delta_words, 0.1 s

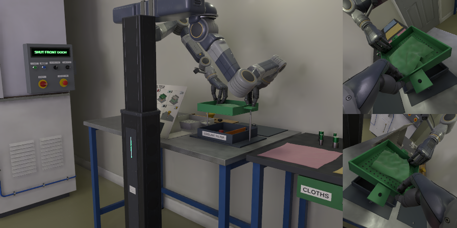R 396 235 1551, -2 100 -2, -69 0 73, 0, tips 15 40 124, 21 52 125, 9 52 125, -13 53 122, -28 52 109. L 250 235 1706, -2 100 -2, -68 0 73, 0, tips 15 -39 124, 21 -51 126, 1 -52 125, -13 -52 121, -28 -51 110. Base. Camera 1270, 0 17 99, 100 1 0

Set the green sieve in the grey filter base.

R right 1 down 6 away 1 cw 1t504542475i498479489m496493497r502493497l502495498 L down 6 away 1 ccw 1 open 1t506457474i497524487m503512494r501505498l502504498 B500500500
